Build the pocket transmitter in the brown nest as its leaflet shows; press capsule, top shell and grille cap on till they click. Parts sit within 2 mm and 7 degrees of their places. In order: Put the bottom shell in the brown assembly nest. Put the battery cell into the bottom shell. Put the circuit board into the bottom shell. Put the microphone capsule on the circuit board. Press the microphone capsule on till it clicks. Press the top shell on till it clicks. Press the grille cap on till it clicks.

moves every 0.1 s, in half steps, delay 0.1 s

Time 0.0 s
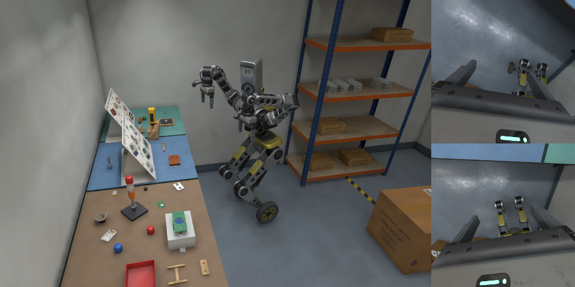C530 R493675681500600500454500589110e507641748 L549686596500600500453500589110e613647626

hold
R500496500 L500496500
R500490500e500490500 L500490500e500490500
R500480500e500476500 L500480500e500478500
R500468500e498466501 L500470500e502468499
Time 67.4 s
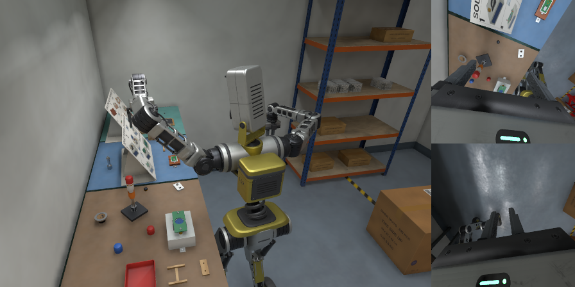C530 R602724656500600499595501530025e642663597 L422653564500600500595500531110e440614496

R498500501 L499500498 B500500462
B500500470
B500500478
B500500486
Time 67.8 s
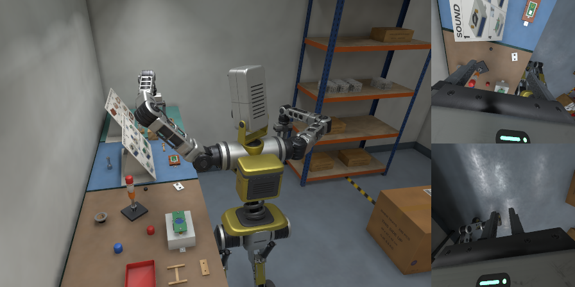C530 R616724650500600499598501521025e650663588 L428653576500600500598500521110e439614506

R498500501 L499500498
hold
hold
hold
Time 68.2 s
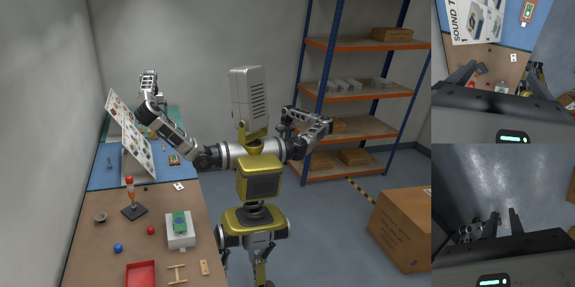C530 R617724650500600499598501520025e651663587 L428653577500600500598500521110e439614507

R500500500 L500500500
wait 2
B501500500
B505500500
B512500500
B518500500
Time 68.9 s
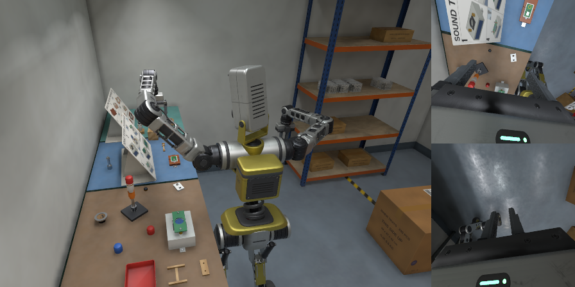C530 R616724651500600499598501520025e650663590 L428653578500600500598500521110e439614509

B524500500
B530500499
B536500499
B540500500
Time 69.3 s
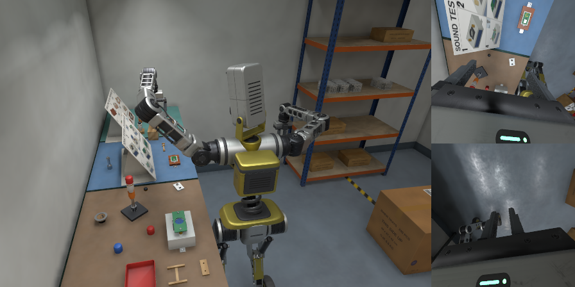C530 R614724662500600499598501520025e648663602 L426653589500600500598500520110e436614522

B545500500
B550500499
B554500499
B558500499
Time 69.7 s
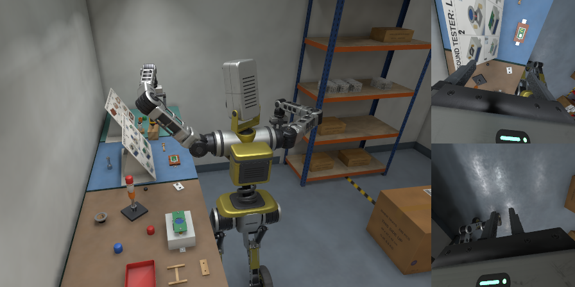C530 R610724683500600499598501520025e643663623 L422653610500600500598500520110e432614544

B561500499
B564500499
B567500499
B569500499
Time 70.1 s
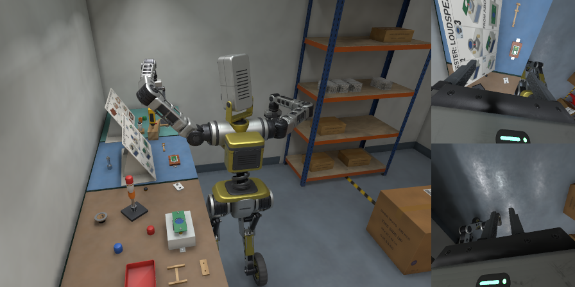C530 R605724710500600499598501520025e638663650 L416653637500600500598500520110e426614572

B571500499
B572500499
B572500499
B572500500
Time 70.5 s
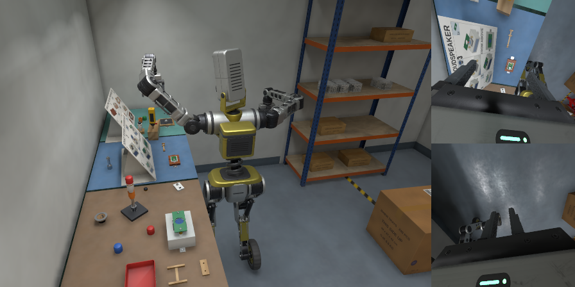C530 R599724740500600499598501519025e632663681 L410653669500600500598500520110e420614603

B571500500
B570500499
B569500499
B567500499
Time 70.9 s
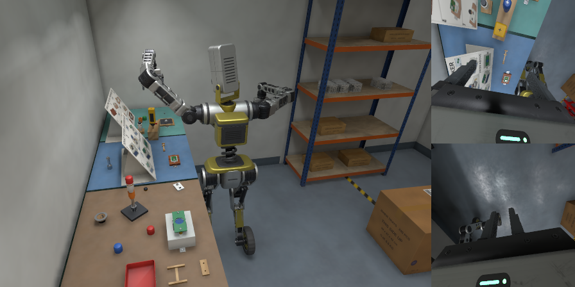C530 R593724771500600499598501519025e626663712 L404653700500600500598500519110e414614634

B564500499
B561500499
B558500499
B554500499
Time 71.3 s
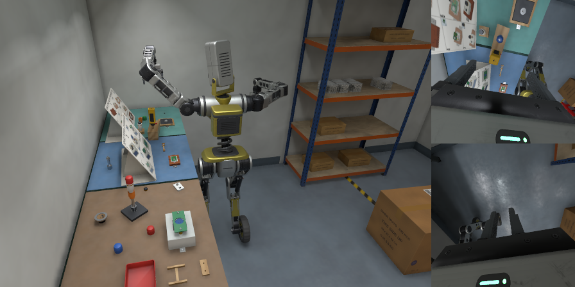C530 R588724799500600499598501519025e621663738 L399653728500600500598500519110e408614661

B549500499
B545500500
B540500500
B535500500
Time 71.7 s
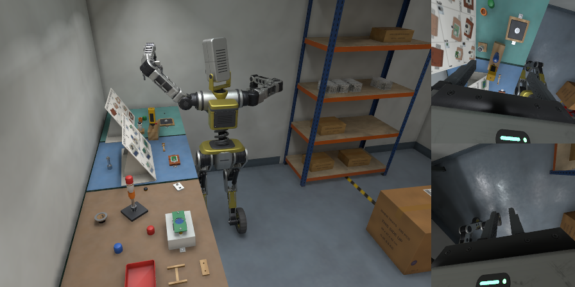C530 R585724820500600499598501519025e617663758 L395653749500600500598500519110e405614681

B529500499
B523500499
B517500500
B512500500
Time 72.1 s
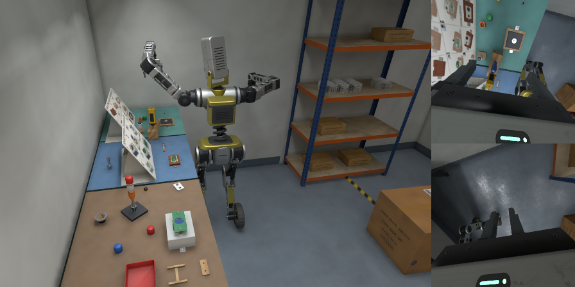C530 R583724831500600499598501518025e615663769 L393653761500600500598500519110e402614692

hold
B501500503
B500500509
B500500517
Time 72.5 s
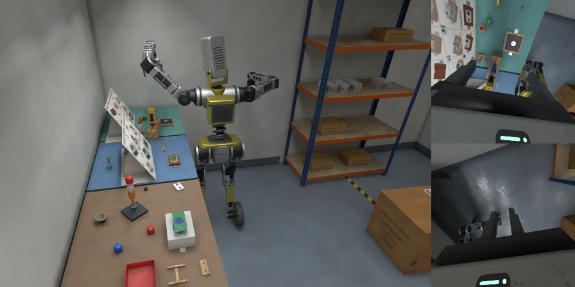C530 R581724834500600499598501519025e614663771 L392653762500600500598500519110e402614692

B500500526
R498500501 L499500498 B500500534
B501500542
B501500549
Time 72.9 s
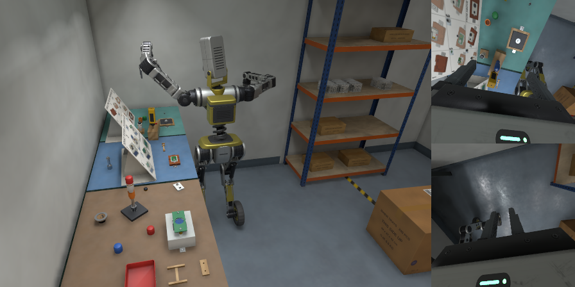C530 R569724839500600499596501528025e606663781 L387653751500600500596500528110e403614681

R498500501 B500500555
L499500498 B500500560
B500500566
B500500571
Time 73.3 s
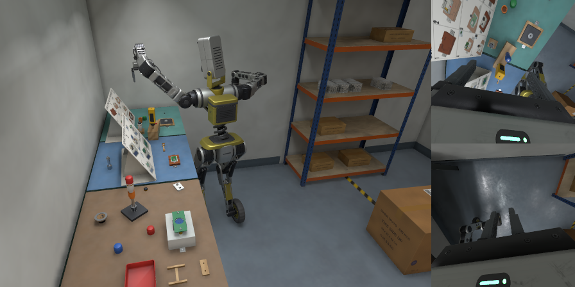C530 R542724847500600499590501544025e588663797 L378653729500600500590500544110e407615661

B500500574
B500500577
B500500579
R497500499 B500500580
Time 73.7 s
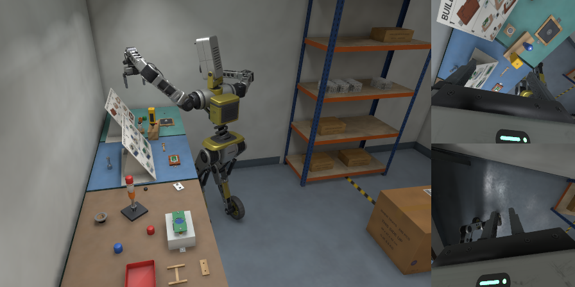C530 R506724850500600499577501564025e561663812 L374653697500600500577500564110e417615638

B500500581
R500500500 B500500581
B500500579
L502500499 B499500577
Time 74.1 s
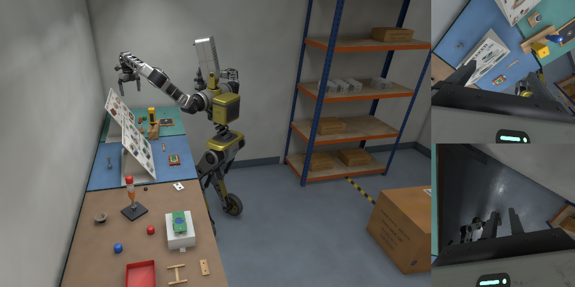C530 R467724844501600499559501581025e530663821 L377653662500600500559500581110e434615616

B499500574
B500500570
B501500565
L498500501 B500500560
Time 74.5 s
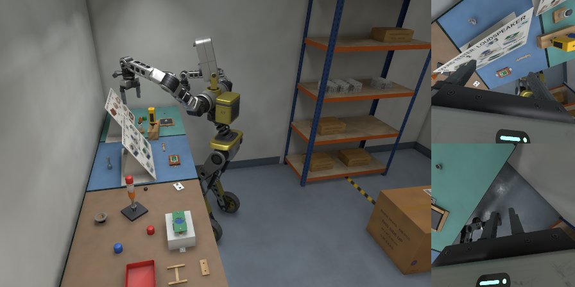C530 R435724830501600499540501592025e502663822 L388653633500600500539500592110e453615601

B500500554
R503500501 B500500547
L499500503 B500500540
B500500533
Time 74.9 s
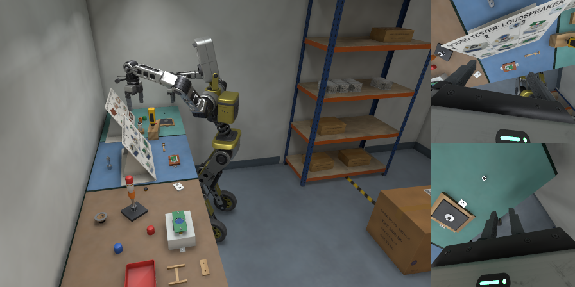C530 R414724816501600499525500597025e483664819 L398653614500600500524500597110e467615593

B500500525
R501500502 B500500516
R502500504 L499500503 B500500508
hold
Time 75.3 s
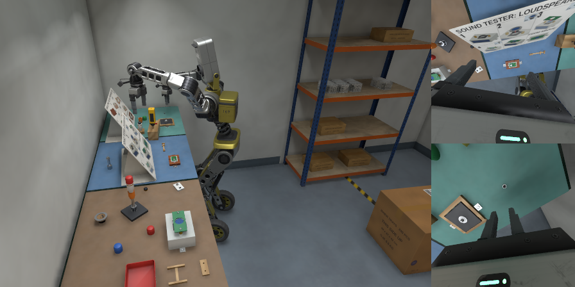C530 R406724809501600499518500598025e477664817 L404653607500600500518500598110e473614591

hold
hold
hold
R495508504500506500500
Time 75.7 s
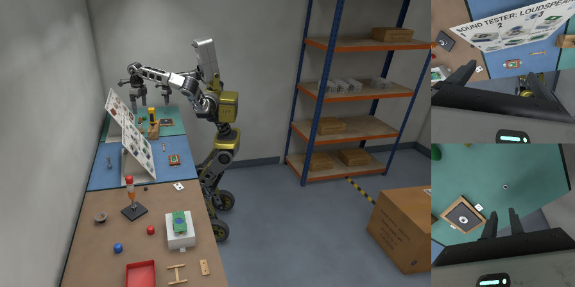C530 R406724809501600499518501598025e477664817 L404653607500600500517500598110e472614591

R489520510500514500500
R483534515500522500500
R478544519501530502500
R479548521501532502500
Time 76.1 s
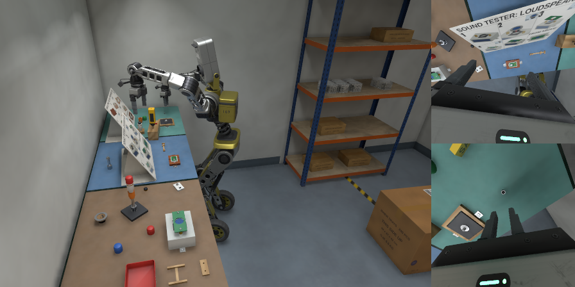C530 R403731813501600499534501594025e474666816 L404653607500600500517500598110e472614591

R484546517501530502500
R487538511501524502500
R492528506502516499500
R497518504502510499500
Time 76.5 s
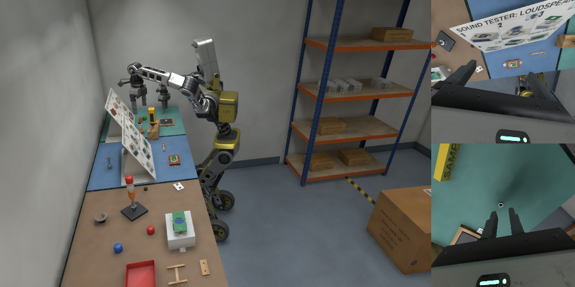C530 R400740815500600500550500586025e470670814 L404653607500600500517500598110e472614591

R498512501501508502500
R498508501
R500504500500502500500
hold
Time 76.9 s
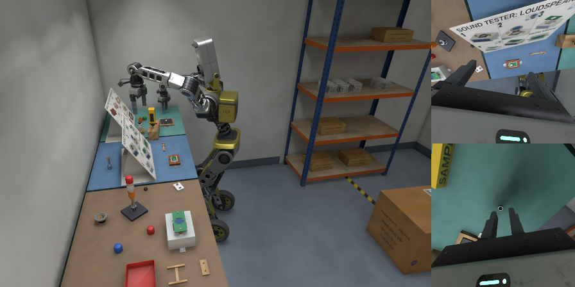C530 R399742815500600500554500584025e470671813 L404653607500600500517500598110e472614591

R500502500
hold
R500500500
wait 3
R499504498
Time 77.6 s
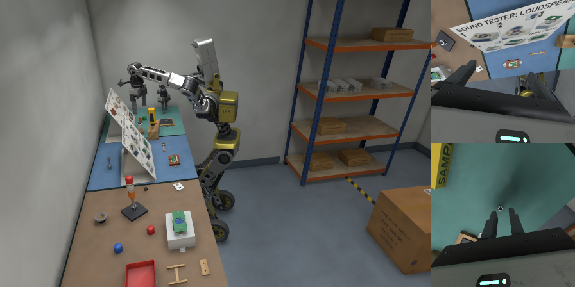C530 R399742815500600500554500584025e470671813 L404653607500600500517500598110e472614591

R496510497
R495512498
R495512498
R496512495
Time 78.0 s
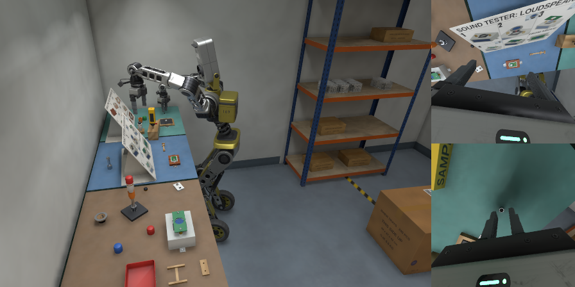C530 R399744815500600500554500584025e469672813 L404653607500600500517500598110e472614591

R496512495
R497512499
R498514501500500500491
R500512500
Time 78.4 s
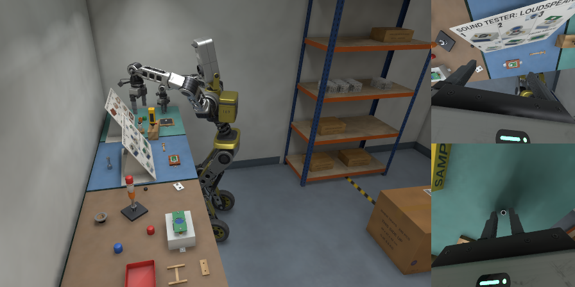C530 R398747815500600500554500584017e468674812 L404653607500600500517500598110e472614591

R500510500
hold
hold
R500500500500500500493
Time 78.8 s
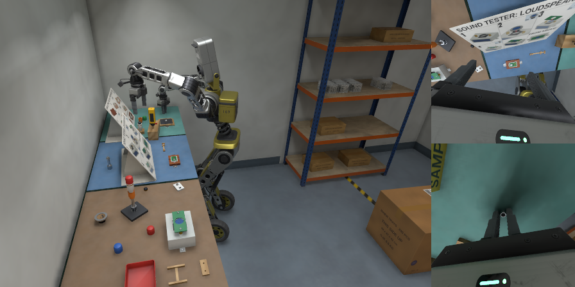C530 R398748815500600500554500584016e467674812 L404653607500600500517500598110e472614591

hold
hold
hold
R502484499500500500494
R501462497500500500494e507474505
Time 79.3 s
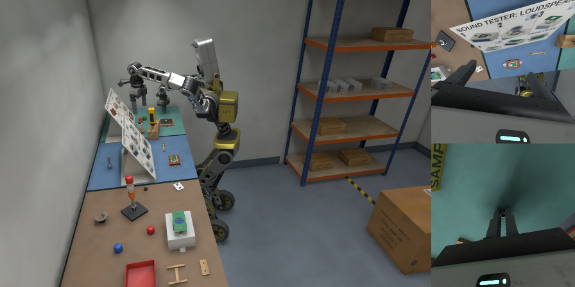C530 R398747814500600500554500584010e468674812 L404653607500600500517500598110e472614591

R507438492500500500495
R515422484
R517424481
R516434481
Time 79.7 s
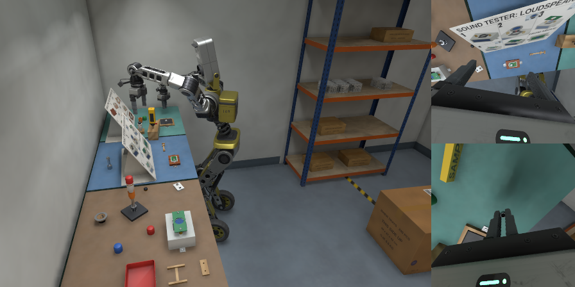C530 R401732811500600500554500584010e472666815 L404653607500600500517500598110e472614591

R513454485
R509470491
R505486496
hold
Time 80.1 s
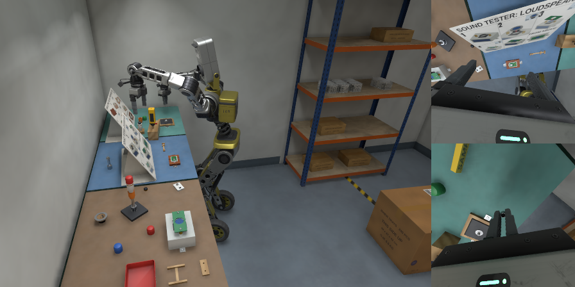C530 R403724809500600500554500584010e474664816 L404653607500600500517500598110e472614591

hold
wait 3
B500500498
B500500492
B500500484
